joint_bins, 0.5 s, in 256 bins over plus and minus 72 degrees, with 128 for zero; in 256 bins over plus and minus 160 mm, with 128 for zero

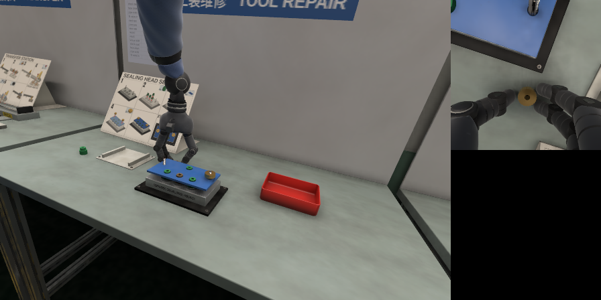R joints -25 130 9 114 -55 24 38, 636 -549 22, 0 0 -100, -9 100 0, 30, tips 0 -28 176, 15 26 178, -15 24 178. Torso joints 517. Base. Camera 10 -823 351, 92 15 -37, 21 -97 11

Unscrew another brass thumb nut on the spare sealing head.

129 128 128 128 127 129 128 67 128 128 128 128 128 128 128 128 128 128 128 128 128
